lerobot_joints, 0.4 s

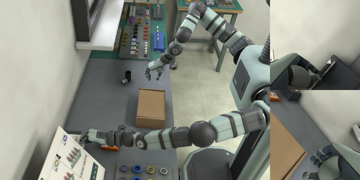R joints 120 36 69 117 70 15 -9, 502 -146 140, -3 1 -100, 100 -3 -3, 28, tips 12 19 105, 18 60 105, 3 59 106, -10 60 102. L joints 87 25 51 51 -13 27 -60, 795 237 83, 71 -1 -71, -71 0 -71, 0, tips 13 -38 103, 13 -49 105, 5 -37 56, -8 -34 50. Torso joints 655. Base. Camera 573 872 936, 2 -76 -66, -100 -5 3
{"right_j1.pos": 120.3, "right_j2.pos": 36.0, "right_j3.pos": 68.9, "right_j4.pos": 117.2, "right_j5.pos": 70.4, "right_j6.pos": 14.6, "right_j7.pos": -8.6, "right_grip.pos": 35, "right_thumb_x.pos": 12.4, "right_thumb_y.pos": 18.8, "right_thumb_z.pos": 104.7, "right_index_x.pos": 17.6, "right_index_y.pos": 59.7, "right_index_z.pos": 105.4, "right_middle_x.pos": 3.2, "right_middle_y.pos": 59.5, "right_middle_z.pos": 105.7, "right_ring_x.pos": -10.5, "right_ring_y.pos": 60.0, "right_ring_z.pos": 102.2, "left_j1.pos": 86.8, "left_j2.pos": 25.1, "left_j3.pos": 50.9, "left_j4.pos": 50.7, "left_j5.pos": -13.5, "left_j6.pos": 26.8, "left_j7.pos": -59.9, "left_grip.pos": 0, "left_thumb_x.pos": 12.8, "left_thumb_y.pos": -38.2, "left_thumb_z.pos": 103.1, "left_index_x.pos": 13.4, "left_index_y.pos": -48.9, "left_index_z.pos": 104.6, "left_middle_x.pos": 5.4, "left_middle_y.pos": -37.0, "left_middle_z.pos": 55.6, "left_ring_x.pos": -8.2, "left_ring_y.pos": -34.1, "left_ring_z.pos": 50.1, "t1.pos": 654.9, "forward.pos": 0.0, "left.pos": 0.0, "turn_left.pos": 0.0}

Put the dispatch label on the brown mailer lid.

{"right_j1.pos": 120.3, "right_j2.pos": 36.0, "right_j3.pos": 68.9, "right_j4.pos": 117.2, "right_j5.pos": 70.4, "right_j6.pos": 14.5, "right_j7.pos": -8.6, "right_grip.pos": 35, "right_thumb_x.pos": 12.1, "right_thumb_y.pos": 18.8, "right_thumb_z.pos": 104.2, "right_index_x.pos": 17.6, "right_index_y.pos": 59.8, "right_index_z.pos": 104.7, "right_middle_x.pos": 3.3, "right_middle_y.pos": 59.4, "right_middle_z.pos": 105.8, "right_ring_x.pos": -10.5, "right_ring_y.pos": 59.9, "right_ring_z.pos": 102.3, "left_j1.pos": 92.4, "left_j2.pos": 29.3, "left_j3.pos": 53.8, "left_j4.pos": 59.2, "left_j5.pos": -9.4, "left_j6.pos": 28.5, "left_j7.pos": -62.6, "left_grip.pos": 0, "left_thumb_x.pos": 12.8, "left_thumb_y.pos": -42.2, "left_thumb_z.pos": 101.1, "left_index_x.pos": 14.3, "left_index_y.pos": -40.9, "left_index_z.pos": 101.6, "left_middle_x.pos": 5.5, "left_middle_y.pos": -38.0, "left_middle_z.pos": 52.4, "left_ring_x.pos": -8.2, "left_ring_y.pos": -35.1, "left_ring_z.pos": 48.1, "t1.pos": 655.0, "forward.pos": -0.1, "left.pos": -0.2, "turn_left.pos": 0.0}
